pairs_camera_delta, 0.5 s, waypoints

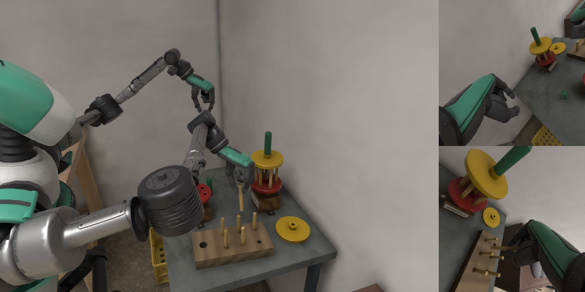R 63 126 803, 3 99 16, 100 -3 -5, 1, tips 15 34 124, 16 56 125, 6 44 71, -10 41 63, -21 40 57. L -56 -142 1056, 4 88 48, -100 0 9, 9, tips 15 -29 124, 16 -64 126, 7 -43 74, -10 -40 66, -21 -39 60. Base. Camera 687, -4 -88 -48

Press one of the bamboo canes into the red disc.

R: position x=-87 y=-56 z=+74 rotation rx=-0.1 ry=-0.9 rz=-0.6 grip=-1 thumb thumb_x=+0 thumb_y=+3 thumb_z=-1 index index_x=+0 index_y=-2 index_z=+0 middle middle_x=+0 middle_y=+0 middle_z=+1 ring ring_x=+0 ring_y=+0 ring_z=+0 little little_x=+0 little_y=+0 little_z=+0 | L: position x=+0 y=+0 z=+0 thumb thumb_x=+0 thumb_y=+0 thumb_z=+0 index index_x=+0 index_y=+0 index_z=+0 middle middle_x=+0 middle_y=+0 middle_z=+0 ring ring_x=+0 ring_y=+0 ring_z=+0 little little_x=+0 little_y=+0 little_z=+0 | base forward=+0 left=+0 turn_left=+0.0
